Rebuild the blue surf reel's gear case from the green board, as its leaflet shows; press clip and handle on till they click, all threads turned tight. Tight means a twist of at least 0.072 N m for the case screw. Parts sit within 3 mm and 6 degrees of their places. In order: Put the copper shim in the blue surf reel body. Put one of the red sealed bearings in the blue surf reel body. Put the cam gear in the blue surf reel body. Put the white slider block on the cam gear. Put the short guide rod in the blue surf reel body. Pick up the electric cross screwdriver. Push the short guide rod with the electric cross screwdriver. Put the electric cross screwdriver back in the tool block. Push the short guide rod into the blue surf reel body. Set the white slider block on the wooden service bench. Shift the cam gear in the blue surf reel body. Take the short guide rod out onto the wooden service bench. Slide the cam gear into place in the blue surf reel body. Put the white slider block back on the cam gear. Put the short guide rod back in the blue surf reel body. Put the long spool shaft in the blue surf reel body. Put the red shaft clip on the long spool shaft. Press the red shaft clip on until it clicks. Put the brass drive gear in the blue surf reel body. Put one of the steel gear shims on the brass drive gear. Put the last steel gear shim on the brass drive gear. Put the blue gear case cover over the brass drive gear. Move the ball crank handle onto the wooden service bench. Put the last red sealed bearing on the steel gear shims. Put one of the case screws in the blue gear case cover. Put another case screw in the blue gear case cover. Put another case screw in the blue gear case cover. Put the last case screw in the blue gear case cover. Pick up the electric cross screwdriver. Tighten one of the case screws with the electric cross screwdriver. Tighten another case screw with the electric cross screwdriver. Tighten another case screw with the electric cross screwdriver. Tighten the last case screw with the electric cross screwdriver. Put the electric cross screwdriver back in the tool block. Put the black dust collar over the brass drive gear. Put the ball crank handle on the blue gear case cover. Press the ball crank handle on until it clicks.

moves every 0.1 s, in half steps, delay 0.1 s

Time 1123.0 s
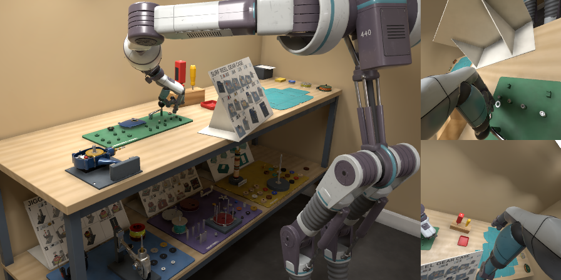C521 R540503693500600500456500590119t521486652i530630654m506630655e644497718 L462634684496598520402500480000t529446600i525438654m508446593e450531573

L500424500i500502500
L500462500i500502500
Li500501500
hold
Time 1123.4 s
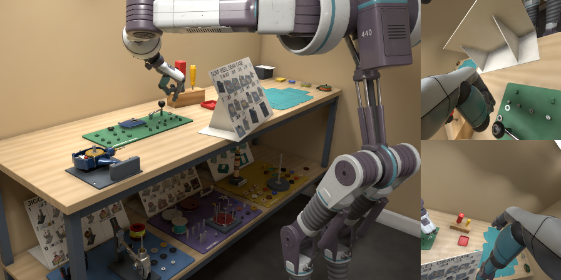C521 R540503693500600500456500590119t521486652i530630654m506630655e644497718 L462621683496598520402500480000t529446600i526441653m508446593e449526569

hold
hold
hold
Lt500499506i499490502
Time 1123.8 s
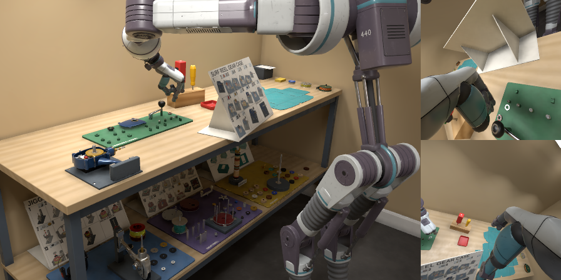C521 R540503693500600500456500590119t521486652i530630654m506630655e644497718 L462621684496598520402500480000t529446600i526440654m508446593e449526569

Lt497510535i497475505
L500500500t493539553i496450503
Lt491562544i497439497
Lt495558520
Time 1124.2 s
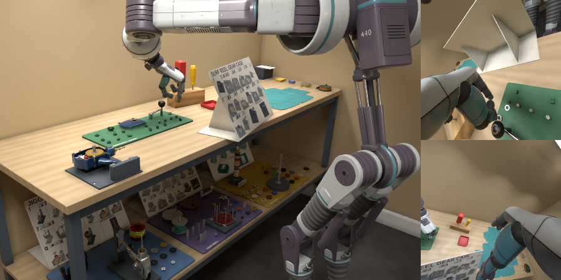C521 R540503693500600500456500590119t521486652i530630654m506630655e644497718 L462621683496598520402500480018t525464644i522407659m508446593e449526569

Lt499531503
Lt501513498i500489497
Lt500505498
Lt500504499
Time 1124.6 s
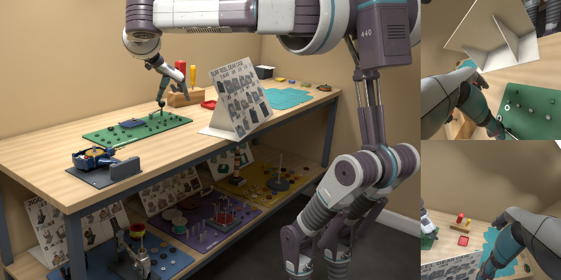C521 R540503693500600500456500590119t521486652i530630654m506630655e644497718 L462621683496598520402500480081t522510653i522373654m508446593e449526569

hold
hold
Le500510498
Le500524492
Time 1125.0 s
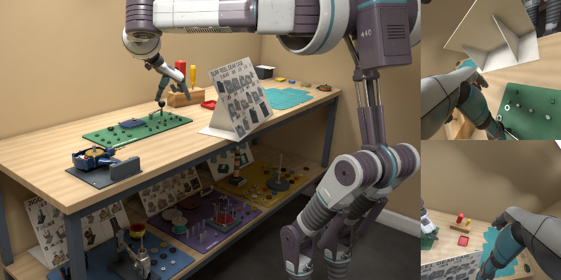C521 R540503693500600500456500590119t521486652i530630654m506630655e644497718 L462621683496598520402500480085t521514652i522370653m508446593e449526569

Le502534487
Le502536489
Le504536487
Le504536489
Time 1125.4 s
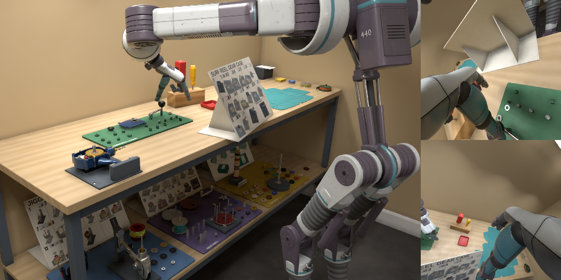C521 R540503693500600500456500590119t521486652i530630654m506630655e644497718 L462621683496598520402500481085t522514652i522370653m508446593e450532567

L500500500e504536491
Le504538491
Le506536491
Le507536493
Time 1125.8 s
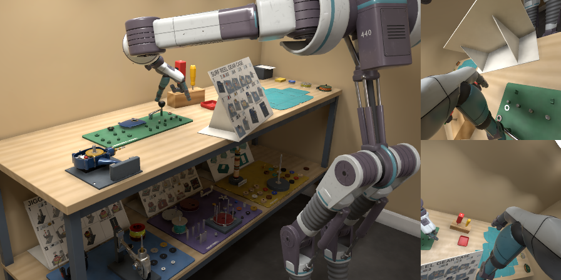C521 R540503693500600500456500590119t521486652i530630654m506630655e644497718 L462621683496598520402500481085t522514652i522370653m508446593e451540565

Le507536495
Le509540494
Le509538496
Le509538496
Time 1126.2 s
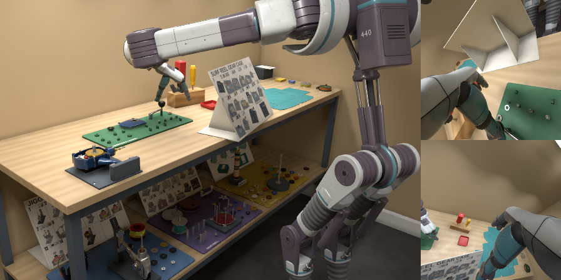C521 R540503693500600500456500590119t521486652i530630654m506630655e644497718 L462621684496598520402500481085t522514652i522370653m508446593e452548564

Le512540498
Le514542497
L500500500e514542499
Le515544501
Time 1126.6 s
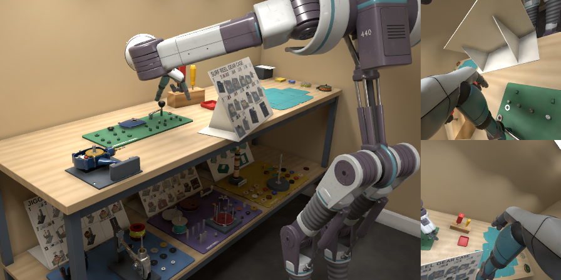C521 R540503693500600500456500590119t521486652i530630654m506630655e644497718 L462621684496598521402500481085t522514652i522370653m508446593e455556563

Le517542503
Le519544504
Le520546506
Le522548508
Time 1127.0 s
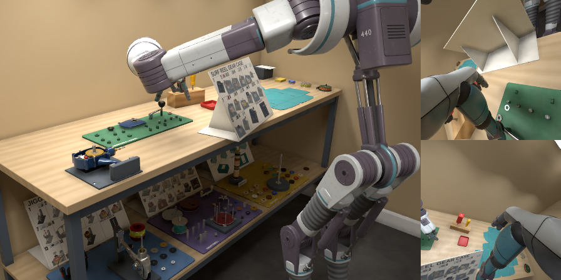C521 R540503693500600500456500590119t521486652i530630654m506630655e644497718 L462621684496598521402501481085t522514652i522370653m508446593e458566563

Le524546510
Le527546511
Le527548513
Le530548517
